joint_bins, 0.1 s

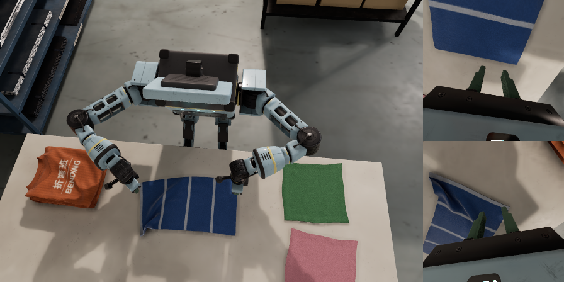R joints 118 54 -91 108 -89 89 -85, 491 -267 940, 1 1 -100, -64 -77 -2, 36. L joints 128 49 -103 119 93 -81 -21, 444 211 932, 3 0 -100, -100 0 -3, 36. Torso joints 408. Base. Camera 962 189 2418, -45 -7 -89, -11 99 -3

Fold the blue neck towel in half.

126 132 128 136 127 126 143 83 127 130 128 136 124 129 135 83 128 128 128 128
